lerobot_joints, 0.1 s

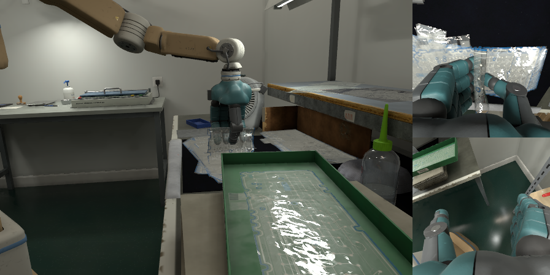R joints 13 38 92 68 -67 68, 594 -307 183, 52 51 -68, 49 -84 -25, 156, tips 0 -96 181, 43 93 184, 14 93 184, -14 93 184, -43 93 184. L joints 3 60 68 -120 81 -58, 366 677 69, 0 0 -100, 78 -63 0, 0, tips 0 13 175, 43 -11 182, 14 -11 182, -14 -11 182, -43 -10 182. Torso joints 586. Camera 942 -116 314, -63 74 -24, 76 65 -3
{"right_j1.pos": 12.5, "right_j2.pos": 37.8, "right_j3.pos": 92.5, "right_j4.pos": 68.4, "right_j5.pos": -66.6, "right_j6.pos": 68.4, "right_grip.pos": 100, "right_thumb_x.pos": 0.0, "right_thumb_y.pos": -95.8, "right_thumb_z.pos": 180.6, "right_index_x.pos": 42.7, "right_index_y.pos": 92.9, "right_index_z.pos": 183.7, "right_middle_x.pos": 14.2, "right_middle_y.pos": 92.9, "right_middle_z.pos": 183.7, "right_ring_x.pos": -14.2, "right_ring_y.pos": 92.9, "right_ring_z.pos": 183.7, "right_little_x.pos": -42.7, "right_little_y.pos": 92.9, "right_little_z.pos": 183.7, "left_j1.pos": 3.1, "left_j2.pos": 59.6, "left_j3.pos": 67.5, "left_j4.pos": -119.6, "left_j5.pos": 81.2, "left_j6.pos": -57.7, "left_grip.pos": 0, "left_thumb_x.pos": 0.0, "left_thumb_y.pos": 12.6, "left_thumb_z.pos": 174.7, "left_index_x.pos": 42.7, "left_index_y.pos": -10.5, "left_index_z.pos": 182.2, "left_middle_x.pos": 14.2, "left_middle_y.pos": -10.5, "left_middle_z.pos": 182.2, "left_ring_x.pos": -14.2, "left_ring_y.pos": -10.5, "left_ring_z.pos": 182.2, "left_little_x.pos": -42.7, "left_little_y.pos": -10.5, "left_little_z.pos": 182.2, "t1.pos": 586.4}

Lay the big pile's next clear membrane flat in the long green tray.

{"right_j1.pos": 12.5, "right_j2.pos": 37.8, "right_j3.pos": 92.5, "right_j4.pos": 68.4, "right_j5.pos": -66.6, "right_j6.pos": 68.3, "right_grip.pos": 100, "right_thumb_x.pos": 0.0, "right_thumb_y.pos": -95.8, "right_thumb_z.pos": 180.6, "right_index_x.pos": 42.7, "right_index_y.pos": 92.8, "right_index_z.pos": 183.7, "right_middle_x.pos": 14.2, "right_middle_y.pos": 92.8, "right_middle_z.pos": 183.7, "right_ring_x.pos": -14.2, "right_ring_y.pos": 92.8, "right_ring_z.pos": 183.7, "right_little_x.pos": -42.7, "right_little_y.pos": 92.8, "right_little_z.pos": 183.7, "left_j1.pos": 2.6, "left_j2.pos": 63.4, "left_j3.pos": 71.7, "left_j4.pos": -116.2, "left_j5.pos": 83.9, "left_j6.pos": -54.7, "left_grip.pos": 0, "left_thumb_x.pos": 0.0, "left_thumb_y.pos": 0.6, "left_thumb_z.pos": 170.3, "left_index_x.pos": 42.7, "left_index_y.pos": -1.6, "left_index_z.pos": 179.2, "left_middle_x.pos": 14.2, "left_middle_y.pos": -1.6, "left_middle_z.pos": 179.2, "left_ring_x.pos": -14.2, "left_ring_y.pos": -1.7, "left_ring_z.pos": 179.2, "left_little_x.pos": -42.7, "left_little_y.pos": -1.6, "left_little_z.pos": 179.2, "t1.pos": 586.4}
